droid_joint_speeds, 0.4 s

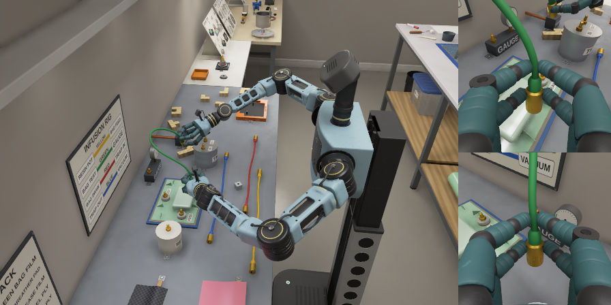R joints 96 56 -114 93 139 -2 39, 663 -180 1066, 74 57 -35, 62 -78 5, 2, tips 19 -10 131, 19 8 132, -19 15 130, -19 -15 131. L joints 67 51 -82 98 -54 18 -141, 579 49 1039, 45 -83 -32, -86 -50 8, 2, tips 18 10 132, 19 -9 132, -19 -15 130, -19 15 131. Torso joints 747. Base. Camera 292 1193 1986, 10 -81 -57, -99 -12 0

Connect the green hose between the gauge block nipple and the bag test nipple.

[-0.35, -0.79, 0.05, -0.62, 0.25, 0.92, 0.04, 1.00, 0.000, 0.000, 0.000, 0.000, 0.000, 0.000, 0.000, 0.000, 0.000, 0.000, 0.000, 0.000, -0.22, -0.31, 0.04, -0.26, -0.07, -0.79, -0.06, 1.00, 0.000, 0.000, 0.000, 0.000, 0.000, 0.000, 0.000, 0.000, 0.000, 0.000, 0.000, 0.000, 0.000, 0.000, 0.000, 0.000]
